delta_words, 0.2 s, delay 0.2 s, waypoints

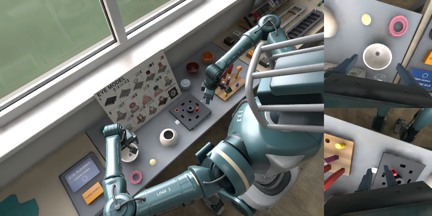R 173 888 583, -1 100 -1, -34 -1 -94, 34. L -248 880 310, 0 100 0, -76 0 -65, 110. Base. Camera 970, -8 85 52, 100 9 0

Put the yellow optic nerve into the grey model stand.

R right 90 down 10 away 50 tipaway 0 L right 1 up 1 B500500501
